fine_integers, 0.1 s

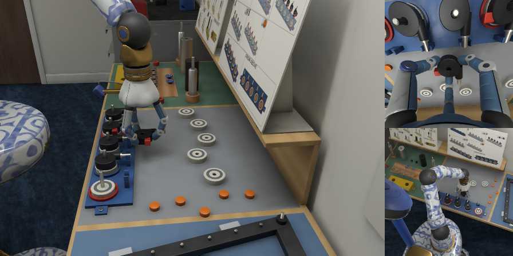R 464 -1 62, 1 -1 -100, 60 80 0, 40, tips 0 -27 146, 24 14 146, -25 15 146. Base. Camera 490 -719 479, 12 86 -49, 99 -13 1
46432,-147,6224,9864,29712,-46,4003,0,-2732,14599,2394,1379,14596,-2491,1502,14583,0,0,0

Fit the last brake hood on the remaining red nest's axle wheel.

43546,-4662,7902,9770,29864,-121,2523,0,-1216,13966,460,268,13654,-619,360,13635,-1,0,0
